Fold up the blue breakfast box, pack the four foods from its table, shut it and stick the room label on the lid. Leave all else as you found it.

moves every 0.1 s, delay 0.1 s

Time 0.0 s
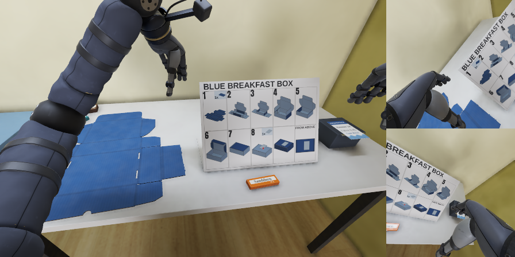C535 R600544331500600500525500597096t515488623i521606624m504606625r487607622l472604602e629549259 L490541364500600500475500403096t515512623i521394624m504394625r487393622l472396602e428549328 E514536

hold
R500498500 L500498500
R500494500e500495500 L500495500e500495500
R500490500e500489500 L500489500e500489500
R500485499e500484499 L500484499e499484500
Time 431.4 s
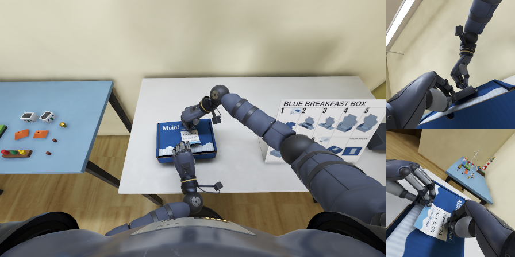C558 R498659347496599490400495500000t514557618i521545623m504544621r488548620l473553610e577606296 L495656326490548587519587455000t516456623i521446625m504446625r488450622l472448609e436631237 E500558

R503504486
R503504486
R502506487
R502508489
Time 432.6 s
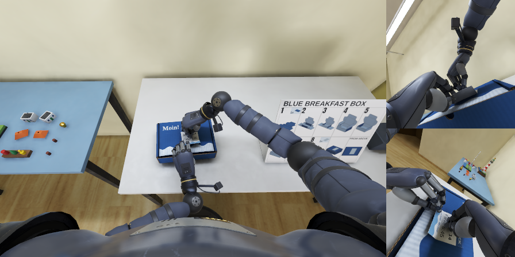C558 R499659341495599490400495500000t514557618i521545623m504544621r488548620l473553610e580608293 L494656327490548587519587455000t516457623i521446625m504446625r488450622l472448609e436631237 E500558

L499496501t500499500i500499500m500499500r500499500l500499500
L499497501t500500499i500498500m500499500r500499500l500499500
L500497500499500500500t500502499i500496500m500496500r500496500l500497500
L499496497493501499500t500510499i500492500m500491500r500486500l500489500
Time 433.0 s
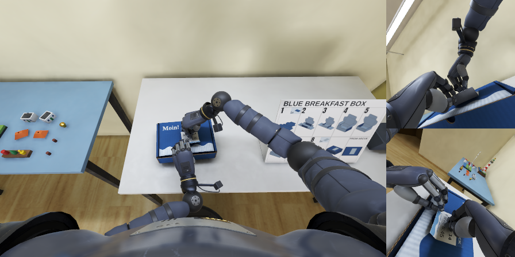C558 R499659340495599490400495500000t514557618i521545623m504544621r488548620l473553610e580608293 L494655327490548587519587454002t516461624i521443625m504444625r488448622l472446609e436631237 E500558

L499496493487502498500t500507500i500497501m500496501r500491500l499491500e489499489
L500496489487504499500t500511500i500493501m500493501r500490500l500492500
L500496486489506501500l500493500
L500496485490506502500t499508499i500494500m500494500r500494500l501493500
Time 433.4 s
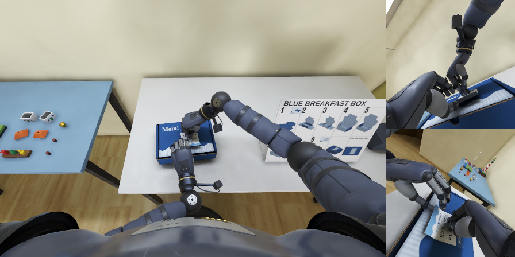C558 R498659340495599489400495499000t514557618i521545623m504544621r488547620l473553610e580608293 L494654324494562579518578440024t517475625i521436625m504435625r488435622l472435609e430630232 E500558

L501496486491506501500t497505499
L501498490494504501500t498501500i500498500l500497500
R504508500 L500500498498502501500t500497501
Lt500496501
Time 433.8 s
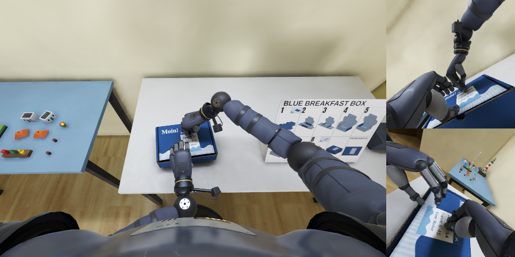C558 R499659340495599490400495500000t514557618i521545623m504544621r488547619l473553610e580608293 L494653319498569572512572431033t515480624i521431625m504431625r487430622l472428609e427629230 E500558

Lt500497500
hold
hold
L500501502
L500502503
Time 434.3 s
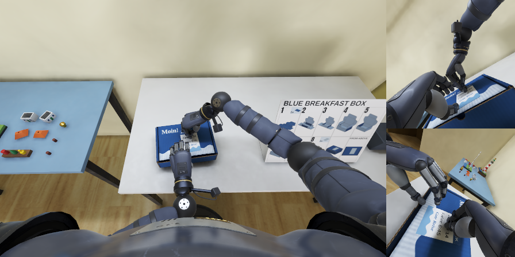C558 R499659340495599490400495500000t514557618i521545623m504544621r488547619l473553610e580608293 L494653319498569572511572431030t515476624i521431626m504431625r487430622l472428609e427629230 E500558

hold
hold
hold
L481493496t500501500i500499500m500499500r500499500l500499500
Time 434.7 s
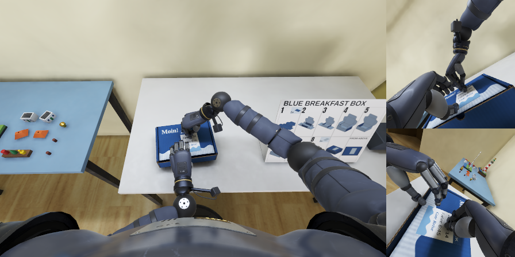C558 R499659340495599490400495500000t514557618i521545623m504544621r488547619l473553610e580608293 L494653320498569572511572431030t515476624i521431626m504431625r487430622l472428609e427629230 E500558

L461486491499500500500t500504500i500495500m500496500r500496500l500496500
L453486494497502501500t500507500i500493500m500493500r500493500l500493500
R504508499499500499500 L453487501496504501500t500503500i500497500m500496500r500497500l500497500
R503506495499498499500 L453487505496504502500t500509500i500491500m500491500r500491500l500492500e450474502
